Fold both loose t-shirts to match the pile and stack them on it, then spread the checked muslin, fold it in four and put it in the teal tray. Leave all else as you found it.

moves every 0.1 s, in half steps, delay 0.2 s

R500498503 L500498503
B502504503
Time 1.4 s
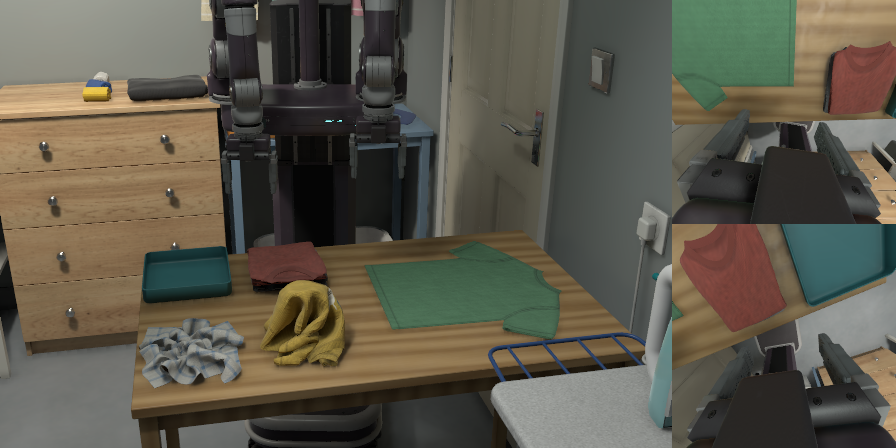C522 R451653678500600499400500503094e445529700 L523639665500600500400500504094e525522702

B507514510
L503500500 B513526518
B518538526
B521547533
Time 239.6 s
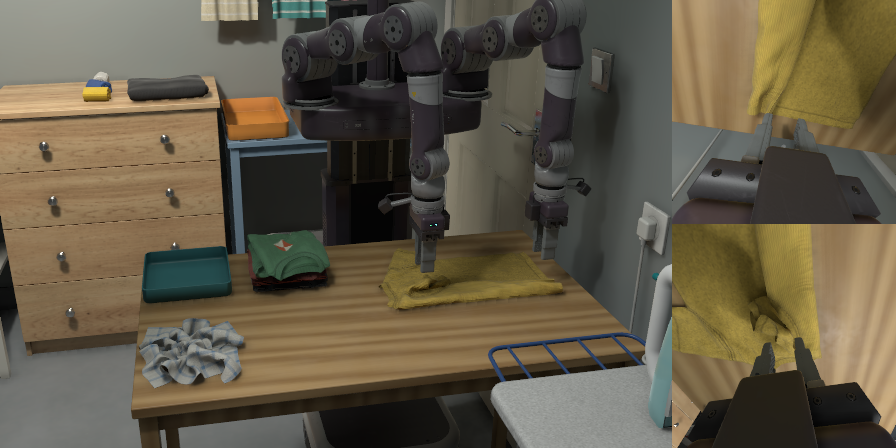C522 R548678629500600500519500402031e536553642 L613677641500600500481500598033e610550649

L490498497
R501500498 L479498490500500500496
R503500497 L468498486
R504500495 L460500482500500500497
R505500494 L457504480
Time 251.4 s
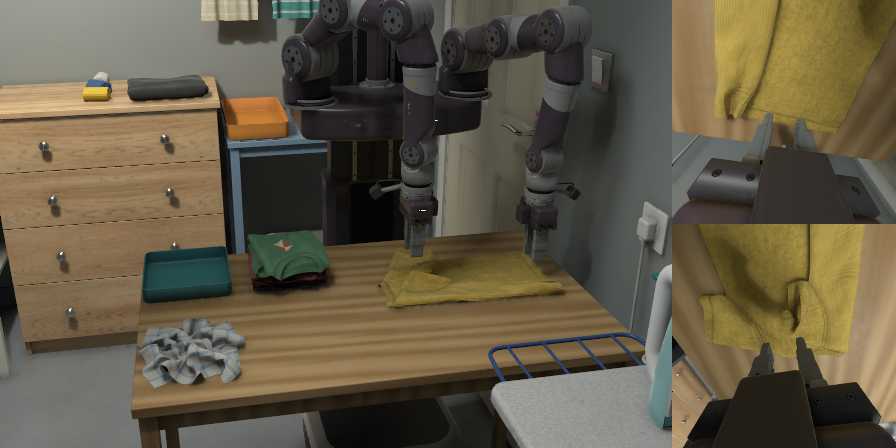C522 R544677646499600500519500402034e535551653 L612683652499600500481500598032e613556649

Le488498514
Le488498514
Le488498514
Le488498514
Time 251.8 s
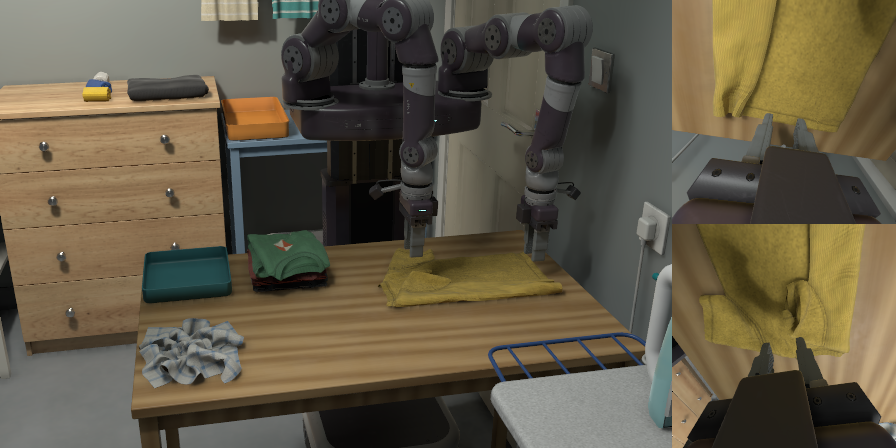C522 R543677646499600500519500402034e535551653 L612683652500600500481500598032e613556649

Le488498514
L499498502
Le490498515
Le488498514
Le488498514
Le488498514
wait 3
B493500500
B478500499
L498496506 B464501498
R494494513498500499500 L495492512498500499500 B456501498
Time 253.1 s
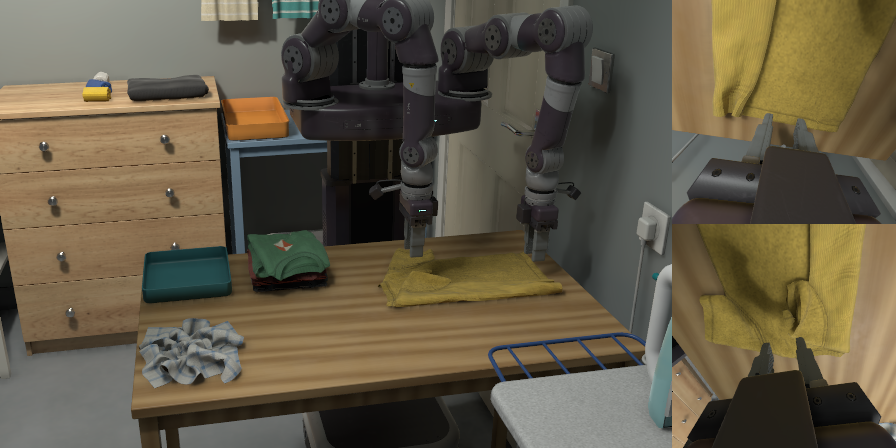C522 R543677646499600500519501402034e535551654 L612683653500600500481499598032e613556650

B457501498
B466501498
B482500499
hold
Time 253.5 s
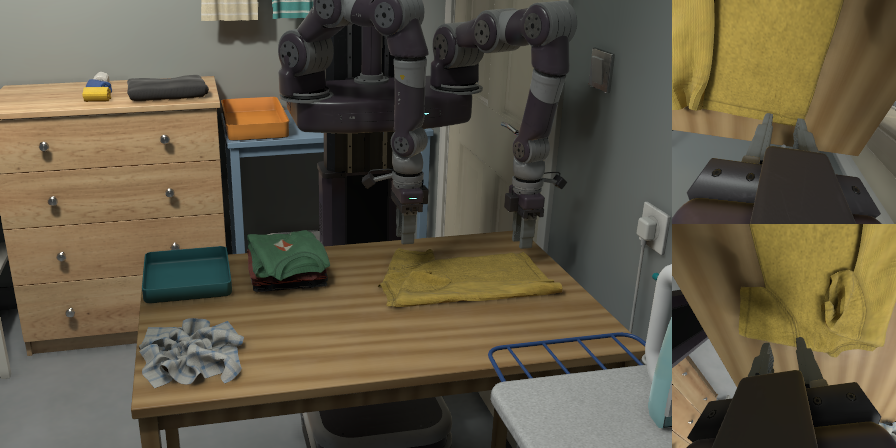C522 R540676665500600500518500402034e531550671 L608683671500600500482500598032e610556667

hold
hold
hold
hold
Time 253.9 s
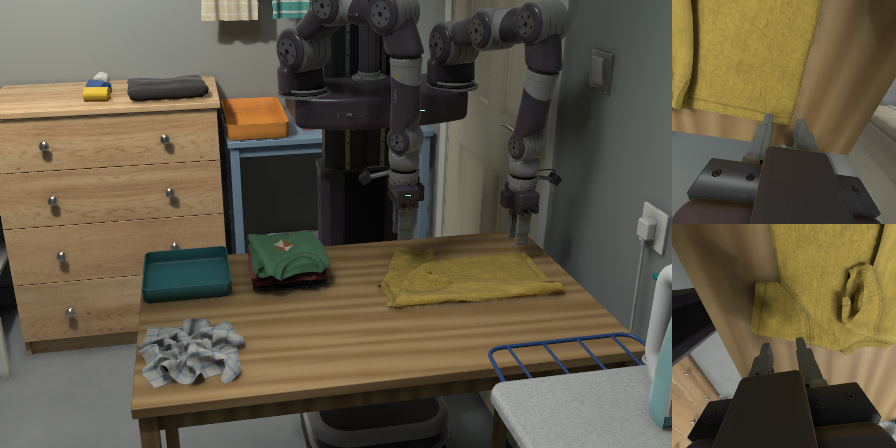C522 R539677668499600500518500402034e530551675 L607683674500600500482500598032e608556671

hold
hold
hold
R497510513 L500502500
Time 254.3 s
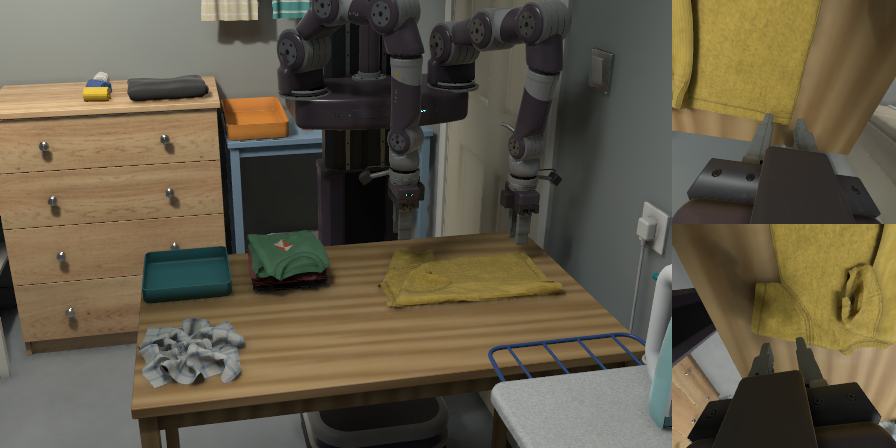C522 R539677669499600500518500402034e531551676 L607683675500600500482500598032e609556671

R495518527 L500504503
R496524536e499526526 L499508504e503504497
R495528540e496530533 L500510503e503508497
R493528536e498528527 L502508501500498500500e503506497
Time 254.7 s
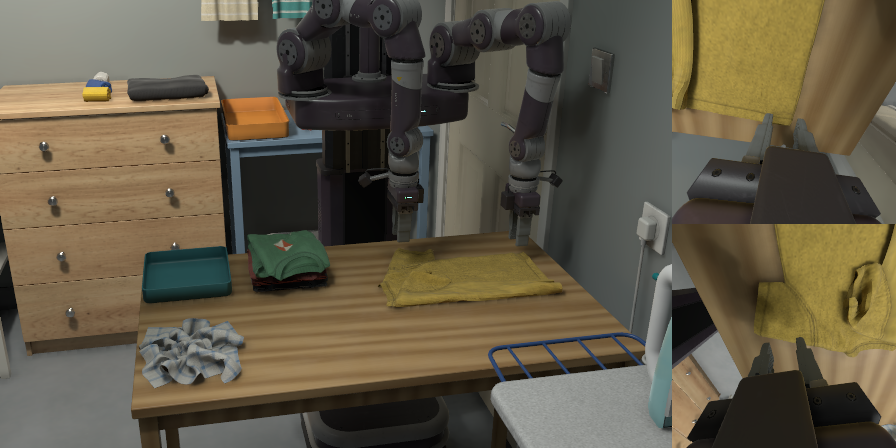C522 R538679671499600501518501402034e532553677 L607684674500600500482500598032e609557671

R494522529498498499500e502522520 L500506500e504504498
R496512517e505512509 L500504500
R496502507500500500500e504504501 L500500500498500499500
Re501500498
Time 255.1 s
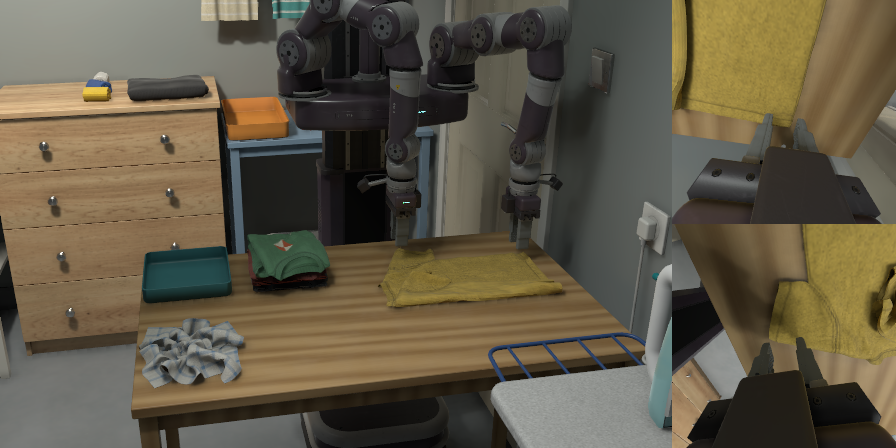C522 R538685679500600500519500402034e531559683 L608686674500600501481499598032e610559671

hold
hold
hold
R499508502 L499504504
R499514504 L498512506
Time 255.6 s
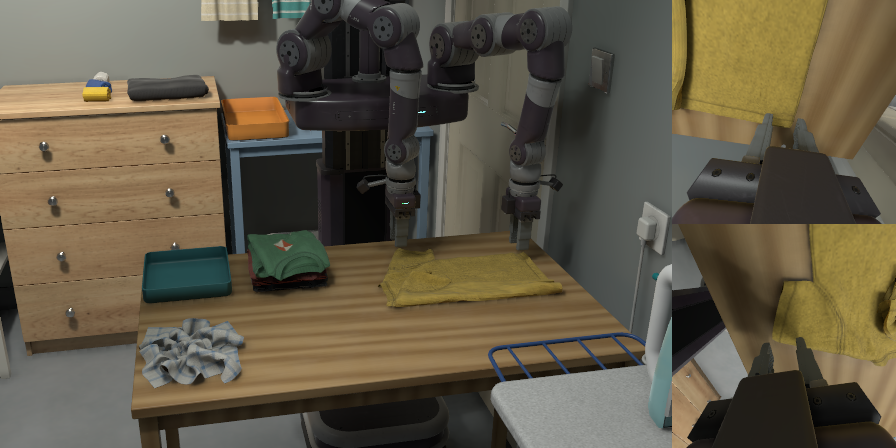C522 R538686679500600500519500402034e531559683 L608686674500600500481500598032e610559671

R499518507 L498518506
R499522507498500499500 L499518507
R496520507 L499516507
R498516506 L498514506
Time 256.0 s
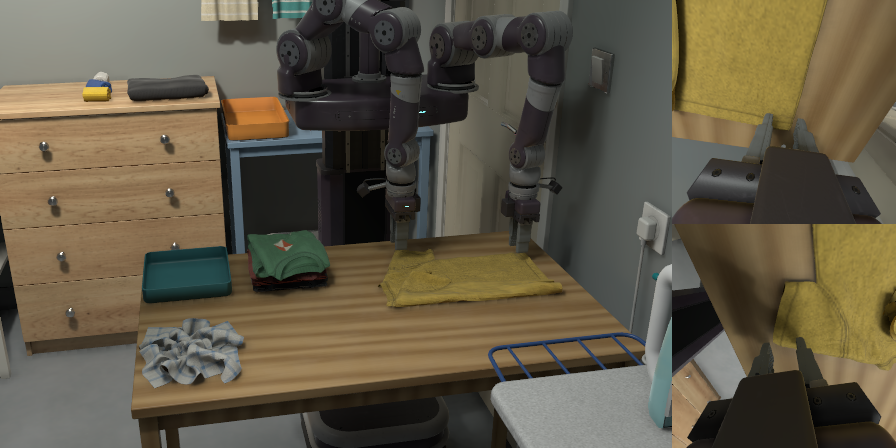C522 R538689680500600500519500402034e532562684 L608689675500600500481500598032e610562670

R499508504e477512518 Le503508497
L499500502
L497498503
hold
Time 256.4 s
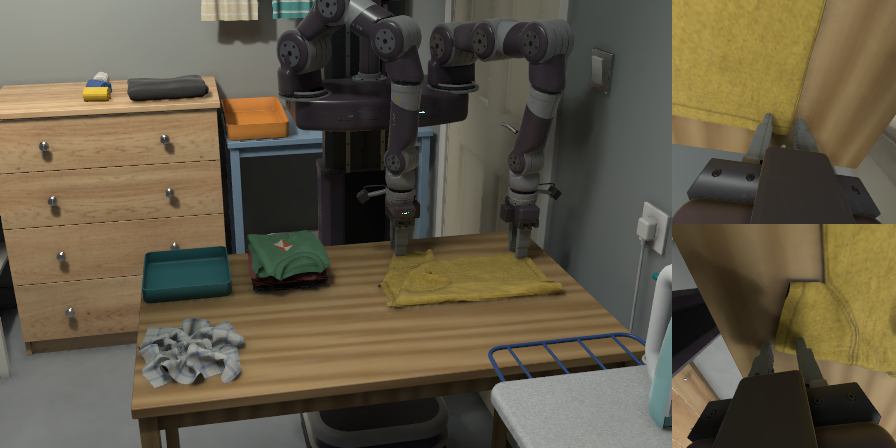C522 R538692681500600500519500402034e531566685 L608692676500600500481500598032e611566670

hold
hold
R497500500
R497502500 L499500502
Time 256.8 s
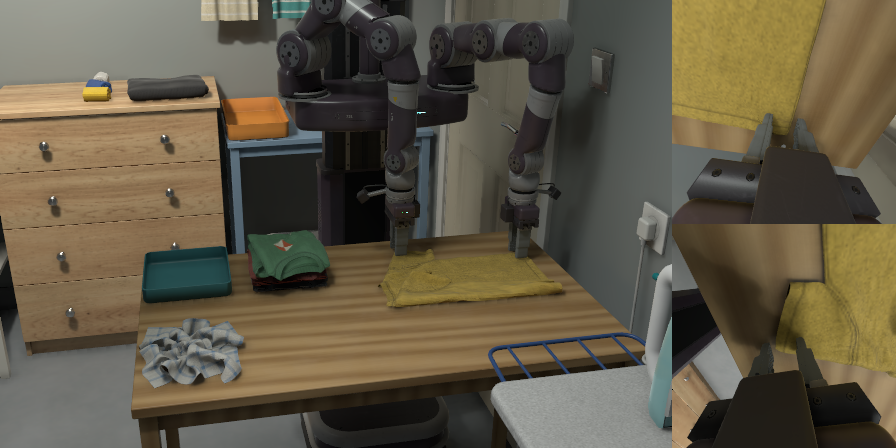C522 R538692681500600500519500402034e530566686 L608692676500600500481500598032e611566670

R499504502 L499502502
R499504502 L499502502
R499502502 L497502500
R499502502 L497502500
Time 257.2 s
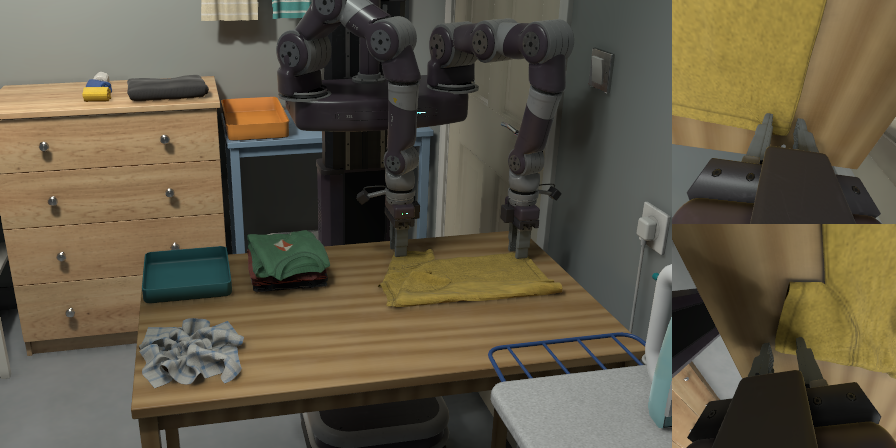C522 R538693681500600500519500402034e530567686 L608693676500600500481500598032e611566670

R499504502 L499502502
L499502502
L499502502
L499502502
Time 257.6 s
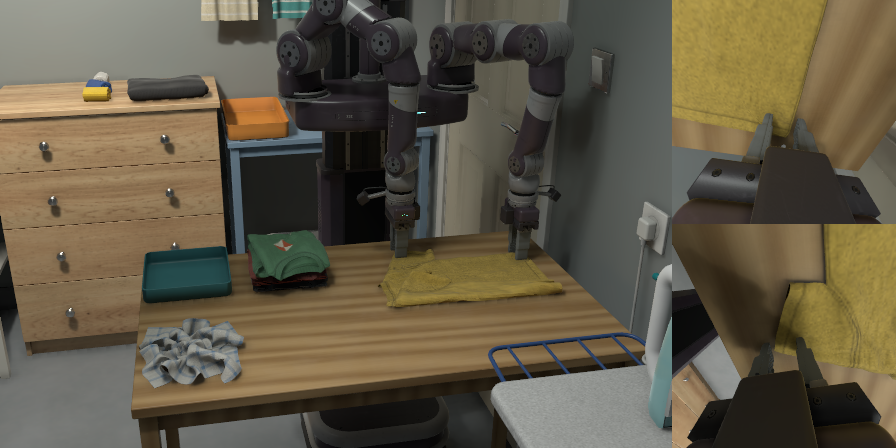C522 R538694681500600500519500402034e530567686 L608694676500600500481500598032e611567670

R497504500
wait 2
R499504502500500500495 L497502500500500500494
R498504496 L498502496
R499502492502500501493 L501502493502500501490
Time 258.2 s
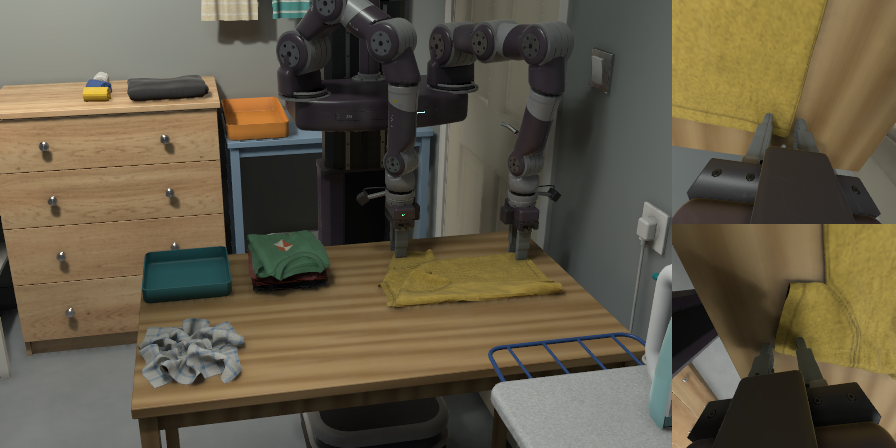C522 R538694681501600500519499402034e530567686 L608694676500600499481501598032e611567670

R499502492 L499502492
R501504493500500500493 L501502493500500500485
R501504493 L500502494
R500502494500500500496 L497502497502500501493
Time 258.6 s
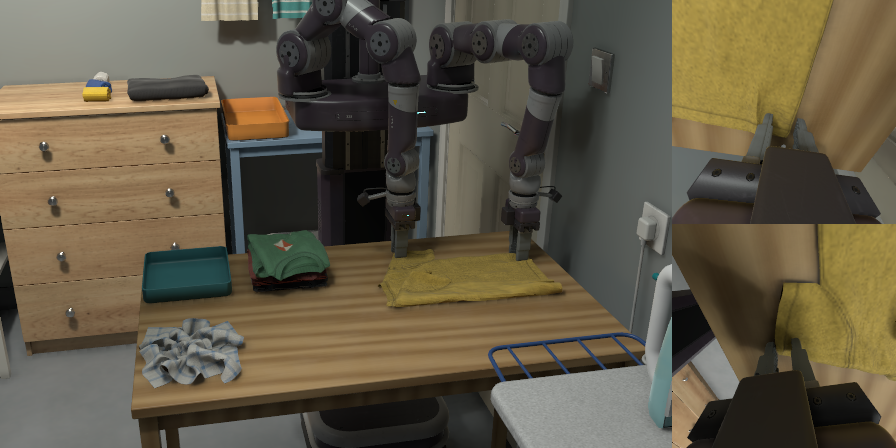C522 R538694679500600500519500402016e530567685 L608694675500600500481500598030e611567670

R500502494 L500502497
R500504494500500500494 L500502497500500500495
R498504496500500500494 L500502497500500500495
hold
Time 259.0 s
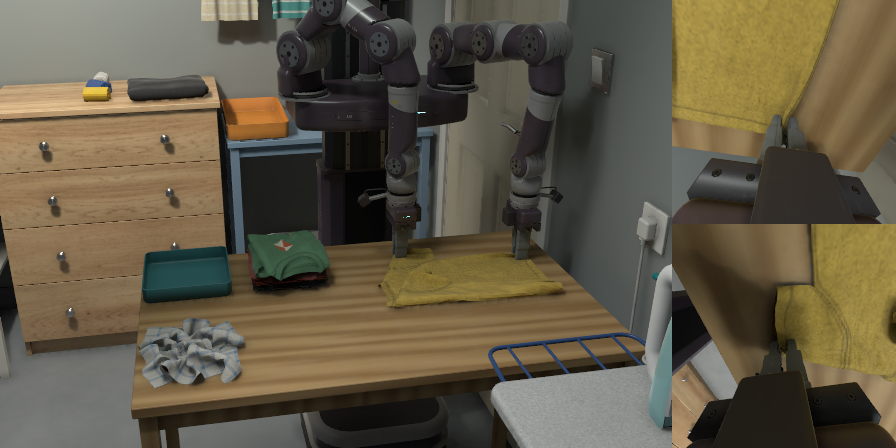C522 R539694678500600500519500402003e530567684 L609694673500600500481500598004e611567670

R497502500
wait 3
R497504500
hold
hold
L498504499
hold
L497502500
hold
R497502500
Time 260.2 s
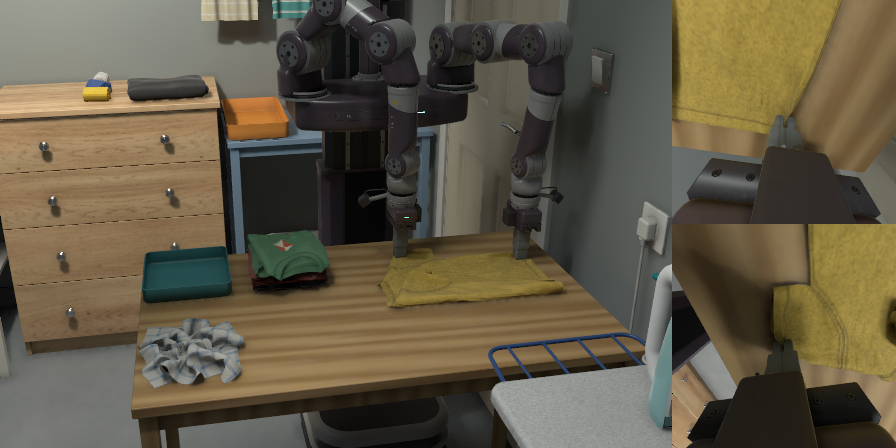C522 R539694677500600500519500402003e530567684 L609694673500600500481500598004e611567670

hold
hold
R499504502
hold
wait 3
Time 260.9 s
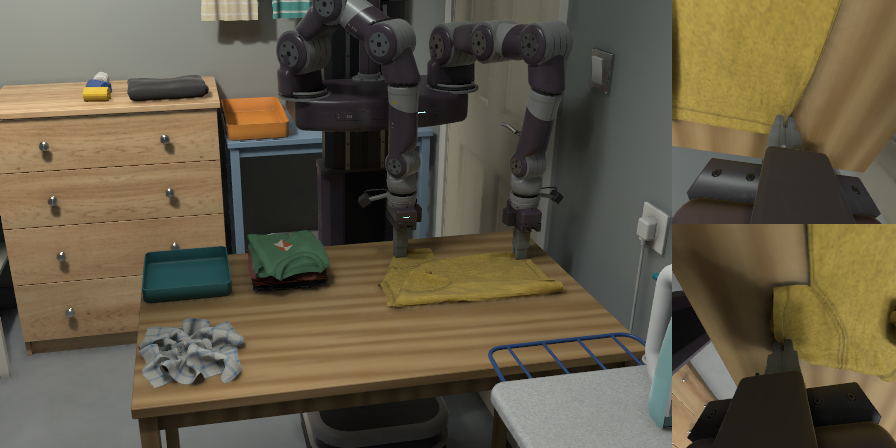C522 R539694677500600500519500402003e530567684 L609694673500600500481500598004e611567670

R497502500
hold
hold
R499504502
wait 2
L500504500
hold
R499502502 L497502500
hold
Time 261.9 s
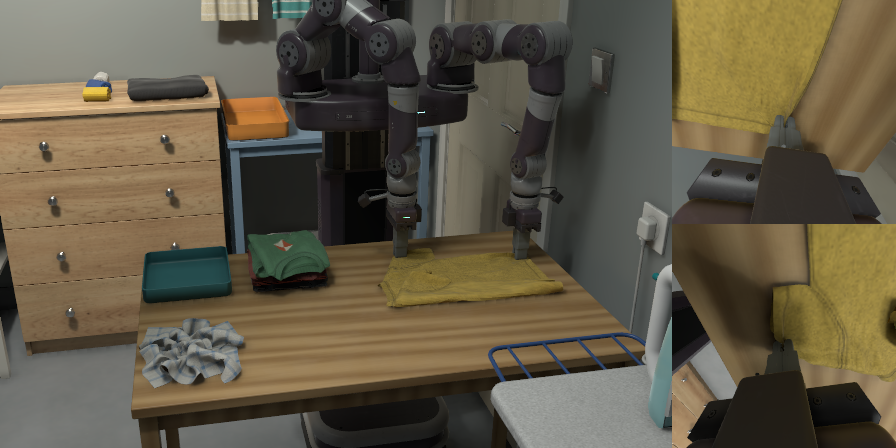C522 R539694677500600500519500402003e530567684 L609694673500600500481500598004e611567670

R497504500
hold
hold
hold
L499504502
